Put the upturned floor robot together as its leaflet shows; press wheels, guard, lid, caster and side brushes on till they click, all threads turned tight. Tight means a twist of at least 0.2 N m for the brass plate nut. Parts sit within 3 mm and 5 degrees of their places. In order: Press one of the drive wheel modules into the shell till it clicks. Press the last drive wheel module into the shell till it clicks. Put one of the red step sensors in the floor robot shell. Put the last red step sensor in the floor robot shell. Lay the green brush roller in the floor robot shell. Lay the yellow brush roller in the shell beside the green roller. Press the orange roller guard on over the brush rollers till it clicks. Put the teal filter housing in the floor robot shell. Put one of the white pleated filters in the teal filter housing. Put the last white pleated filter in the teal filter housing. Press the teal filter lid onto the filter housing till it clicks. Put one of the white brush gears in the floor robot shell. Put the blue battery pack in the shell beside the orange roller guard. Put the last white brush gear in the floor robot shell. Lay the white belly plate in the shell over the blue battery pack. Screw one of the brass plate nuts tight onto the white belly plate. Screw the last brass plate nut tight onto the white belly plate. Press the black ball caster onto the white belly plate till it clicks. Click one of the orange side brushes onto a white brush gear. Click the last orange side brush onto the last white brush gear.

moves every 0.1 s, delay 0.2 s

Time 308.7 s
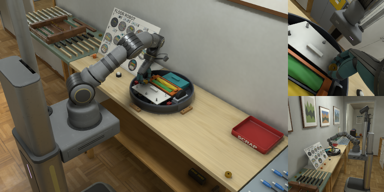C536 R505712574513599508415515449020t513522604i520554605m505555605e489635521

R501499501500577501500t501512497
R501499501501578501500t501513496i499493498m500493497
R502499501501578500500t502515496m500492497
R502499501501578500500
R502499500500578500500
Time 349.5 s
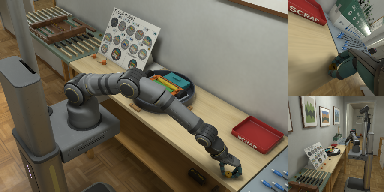C536 R583725436500600500597500477019t513523604i520555605m506555605e493644467

R495445511500490499500t500508498
R489442522500480500500
R483454534500469500500t501509498
R479470543500461501500t501510498m499495499
R477485548500456500500t501511497i499495499m499494498
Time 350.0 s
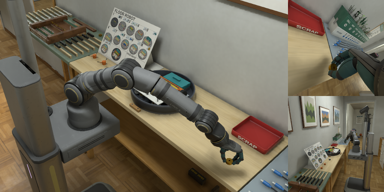C536 R581708439500600500599500489019t513523604i520554605m506554605e488635468

R477493551500453500500
R476498551501452500500
R476499552501452500500
R476500551501453500500
R476500552501453500500
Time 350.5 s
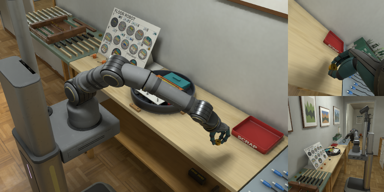C536 R573703458500600499589500546018t513523604i520554605m505554605e480629463

R476500551500453500500
R476500551500452501500
R476500551500452501500
R476500552501452501500
R476500551501453501500
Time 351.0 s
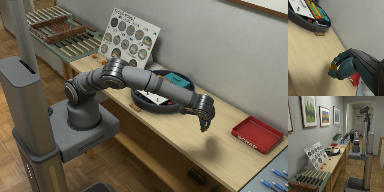C536 R563703477501600499544500590018t513523604i520554605m505554605e480631461

R476500552501453500500
R476500551500453500500
R476500551500453500500
R475500551500453501500
R475500551500454501500
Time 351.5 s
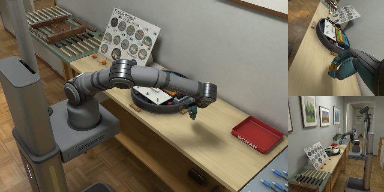C536 R554703497501600500482500598018t513523604i520554605m505554605e486634466

R476500551500454501500
R476500551500454500500t500510498
R476500550500453500500
R476499550500453500500
R476500550500454500500
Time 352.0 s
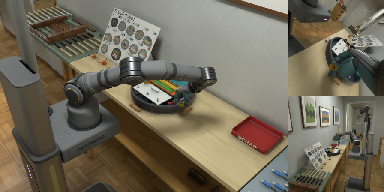C536 R544703517501600500428500569018t513523604i520554605m505554605e493637476

R476500550500454500500
R476500549500455500500
R478502547499457500500
R481504539499464500500
R485507530499473500500
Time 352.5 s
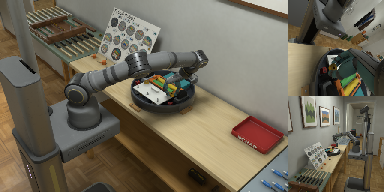C536 R535703536501600501401501513019t513523605i520553605m505554605e498640491

R491508518500483500500
R495508510
R499506504
hold
hold
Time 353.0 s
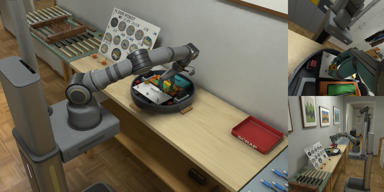C536 R530706546501600500402501482018t513523605i520553605m505554605e499642502

hold
hold
Rt499511497
R500499499
hold
hold
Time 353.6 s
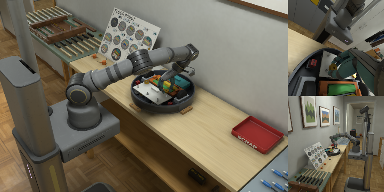C536 R530707546501600500402501482018t512523604i520553605m505554605e499643502

R500500499
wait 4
R501501500t502511497
R502503501
R502505501
R501505501
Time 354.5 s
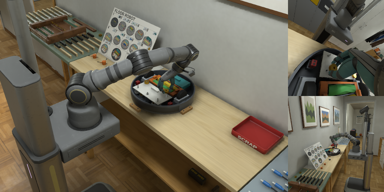C536 R530707545501600500402501482018t511523604i520553605m505554605e499643502

R501504500
R500503500
R500502500
R500502500
R500502500
